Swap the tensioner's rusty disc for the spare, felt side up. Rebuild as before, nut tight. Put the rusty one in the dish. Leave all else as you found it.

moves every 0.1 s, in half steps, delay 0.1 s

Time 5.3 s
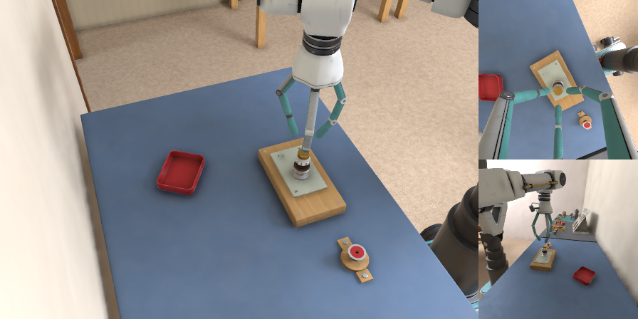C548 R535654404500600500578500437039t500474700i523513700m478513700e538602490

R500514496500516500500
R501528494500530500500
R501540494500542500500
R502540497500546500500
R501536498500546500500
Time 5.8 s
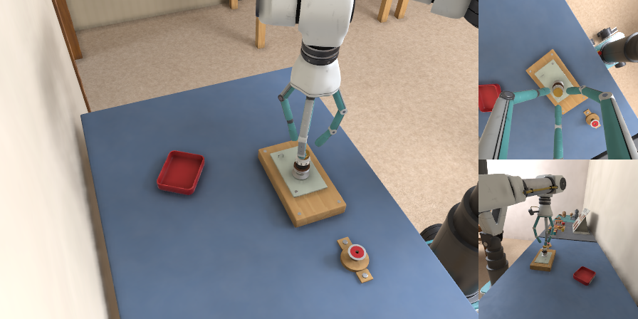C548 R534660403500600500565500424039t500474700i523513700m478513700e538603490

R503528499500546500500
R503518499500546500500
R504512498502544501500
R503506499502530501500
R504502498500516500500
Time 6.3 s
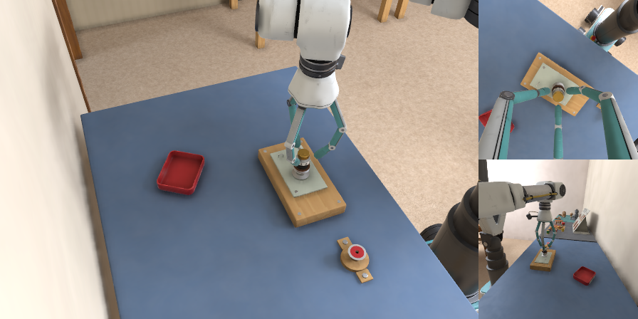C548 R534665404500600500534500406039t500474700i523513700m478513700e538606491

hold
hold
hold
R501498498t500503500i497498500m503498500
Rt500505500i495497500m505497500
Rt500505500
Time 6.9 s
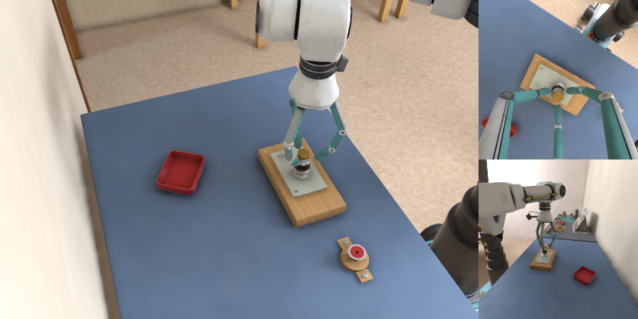C548 R535665403500600500532500405038t500474700i522513700m478513700e538606491

Rt500505500i495497500m505497500
Rt500505500i495497500m505497500
Rt500505500i495497500m505497500
Rt500505500i495497500m505497500
Rt500504499i495497498m505497498
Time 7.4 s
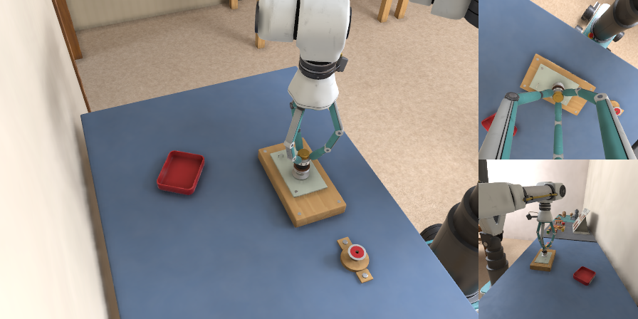C548 R534665403500600500532500405019t500484699i514508699m487508699e538606491

Rt500511496i486492494m514492494
Rt500518493i477487490m523487490
Rt500519493i476485489m524486489
hold
Rt500512496i484488493m516492493
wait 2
R504496498500492500500
R504496498500482500500
R503496499500470500500
R503496499502460501500
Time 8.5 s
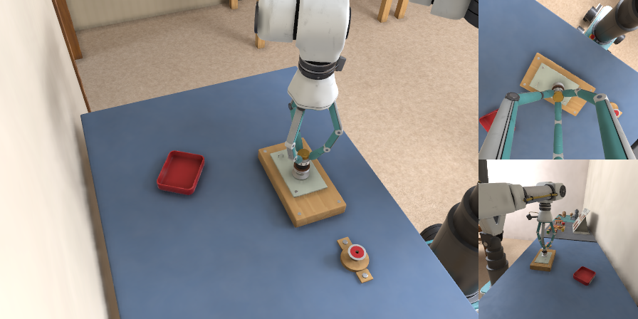C548 R534665403501600500538499408018t500484699i513509699m487507699e538607491

R503496499502446501500e501498506
R503496499500428500500
R503496499500406500500i486486493m517492494
R503496499500388500500
R503496499499376502500
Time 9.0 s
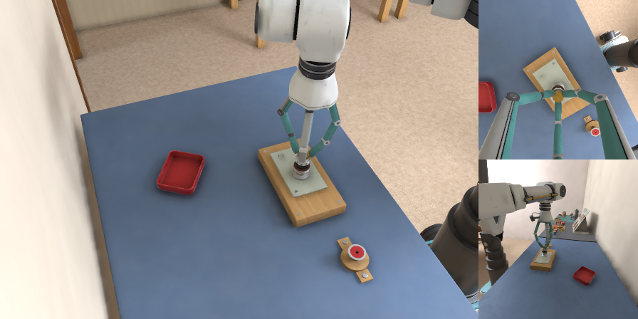C548 R534665403500600500583500445018t500484699i513509699m487508699e538607490

R503496499499370502500t500514495i483484492m519490492e503502507
R503496499499368502500
R501496498500368500500
R501496498500370500500t500516494i481483490m521489491
R501496498500370500500i480483490
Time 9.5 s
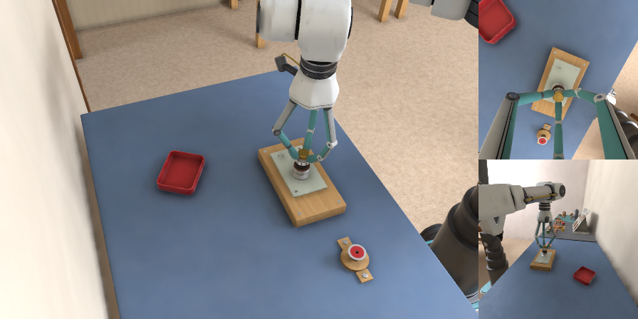C548 R535665403500600500596500529018t500484699i513509699m488508699e538607491

R501496498499370502500t500517494i478481489m523487490
R501496498499368502500e502500504
R501496498499368502500
R501494498499368502500
R499494497499370502500
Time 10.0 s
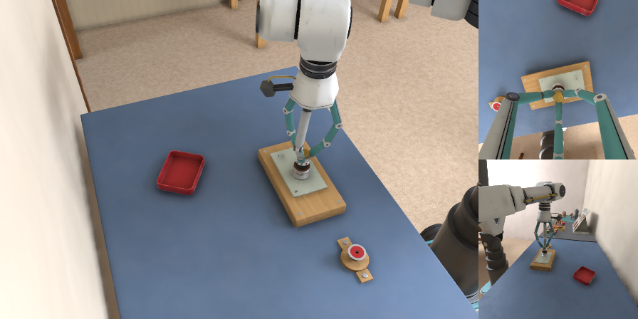C548 R535665404500600500530500595018t500484699i513509699m488508699e538608491

R499496497500370500500
R500496496500370500500
R502496497500368500500e502500504
R502496497499368502500
R502494497499368502500
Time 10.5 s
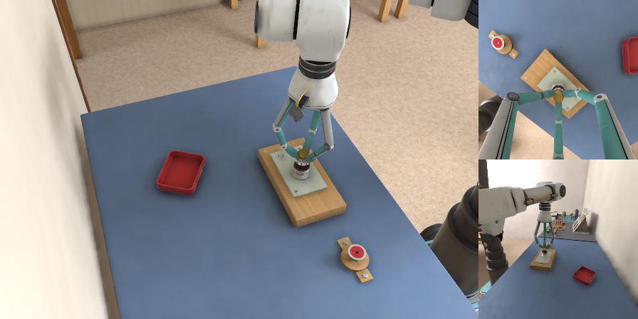C548 R534665404501600500438500578018t500484699i513509699m488508699e538610490

R502496497499370502500
R502496497500370500500
R503494495500370500500i479480489
R503494495500368500500
R503494495500368500500
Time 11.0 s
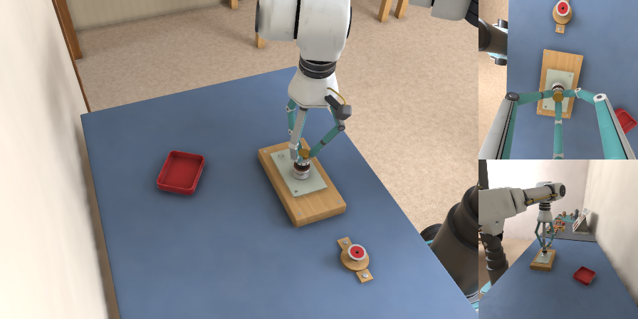C548 R534665404500600500400500493018t500484699i513508699m488508699e538610490

R505496496500368500500e501500506
R505496496500370500500
R504494498500376500500
R504494498500412500500
hold
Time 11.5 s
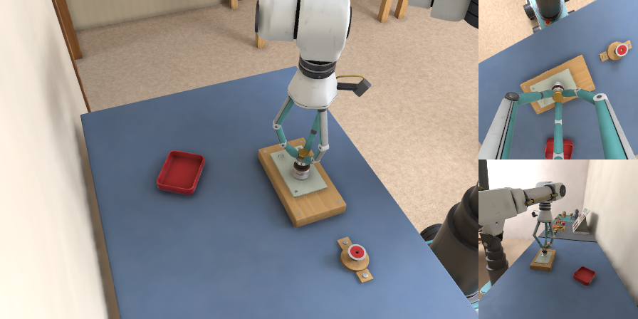C548 R534665403500600500449500414018t500484699i513508699m488507699e538611490

hold
Rm521487490
hold
Rt500514496i484486492m516490493
Rt500505499i495495498m506497498
R506496499500508500500t500499500i501500500m500501500
R506496499500546500500i501501500m499501500
R503496499500590500500t500498500i502501500m499501500
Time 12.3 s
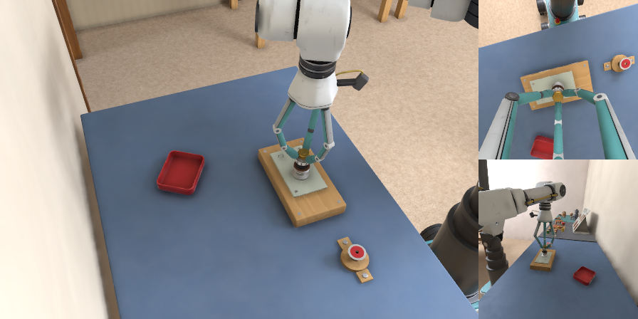C548 R534665403500600500458500409020t500482699i514508700m487508700e538611490

R503496499501622498500t500498500i502501500
R503498499501632498500t500497500i502501500m499500499e503496507
R503498499500634500500t500500499
R503498499500636500500
R501498498500636500500t500501500
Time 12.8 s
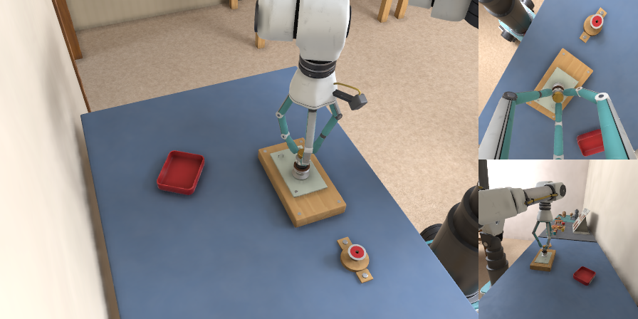C548 R534665403501600500405501468026t500479699i517509700m484510699e538610490

R501498498500636500500
R501498498500636500500i501500500e503494507
R504498498502636501500t500499500i502501500m498501500
R504498498502636501500
R504498498500636500500i501501500
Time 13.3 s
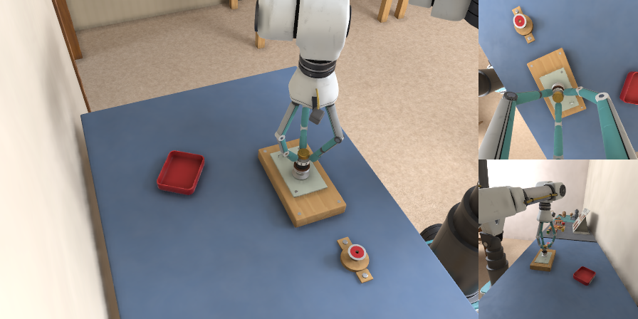C548 R534665403500600500429500571027t500480699i518510700m483510699e538609490

R503498499500636500500m499500501
R503498499500636500500t500499501
R503498499500636500500e503494507
R501498498500636500500
R501496498500636500500
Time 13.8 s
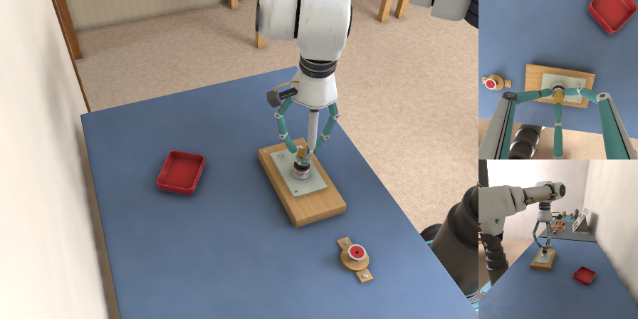C548 R534665403500600500513500599030t500478700i519511700m482510700e538609490

R503496499500636500500
R504498498500636500500
R504498498502636501500
R502498497500636500500e502492504
R501496498501636498500
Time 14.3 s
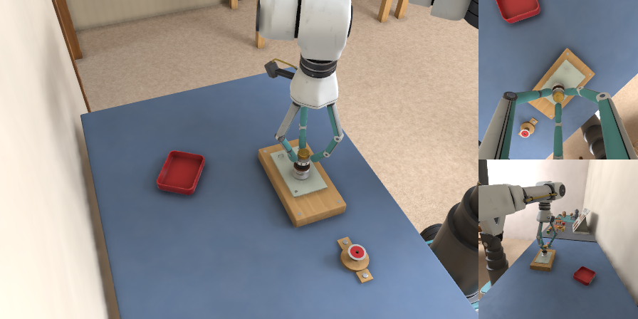C548 R534665403500600499591500541030t500478700i519511700m482510700e538608491

R503496499500636500500
R503498499501636498500
R503498499500634500500
R502498497500636500500
R503498499500636500500e503496507
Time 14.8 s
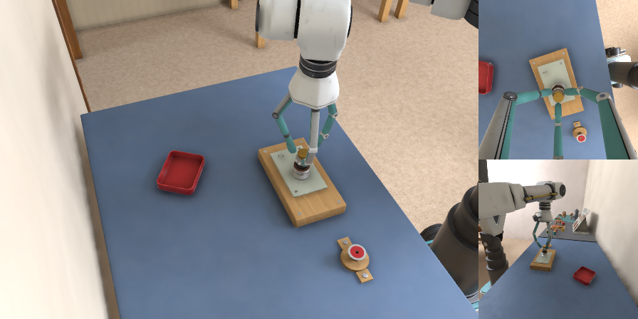C548 R534665403500600500583500445030t500478700i519511700m482510700e538607491

R504498498500628500500
R501498498500590500500
R503498499500548500500
hold
R503498499
